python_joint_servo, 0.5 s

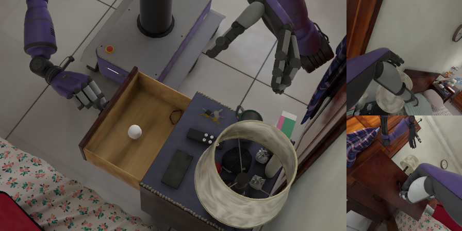R joints 34 16 -49 73 138 -47 -116, 682 130 70, 17 84 -51, -1 52 86, 0, tips 26 73 216, 29 97 218, 11 79 110, -17 75 98, -39 73 89. L joints 61 61 3 139 26 -113 109, 661 645 835, 93 -4 -35, -12 -97 -19, 168, tips 26 19 216, 37 -182 218, 7 -183 219, -22 -184 213, -49 -181 180. Torso joints 281. Camera 1349 753 1901, -39 -17 -90, -49 87 5
right.servo_j([0.591, 0.281, -0.852, 1.271, 2.410, -0.821, -2.030])
right.gripper.move(0.000)
right.move_thumb(0.026, 0.073, 0.216)
right.move_index(0.029, 0.097, 0.218)
right.move_middle(0.011, 0.079, 0.110)
right.move_ring(-0.017, 0.075, 0.098)
right.move_little(-0.039, 0.073, 0.089)
left.servo_j([1.058, 1.071, 0.055, 2.431, 0.456, -1.981, 1.894])
left.gripper.move(0.168)
left.move_thumb(0.026, 0.019, 0.216)
left.move_index(0.037, -0.182, 0.218)
left.move_middle(0.007, -0.183, 0.219)
left.move_ring(-0.022, -0.184, 0.213)
left.move_little(-0.049, -0.181, 0.180)
torso.move(0.281)

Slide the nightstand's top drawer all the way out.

right.servo_j([0.583, 0.308, -0.836, 1.288, 2.414, -0.837, -2.022])
right.move_thumb(0.030, 0.094, 0.208)
right.move_index(0.032, 0.076, 0.210)
right.move_little(-0.038, 0.074, 0.089)
left.servo_j([1.060, 1.071, 0.052, 2.432, 0.456, -1.982, 1.894])
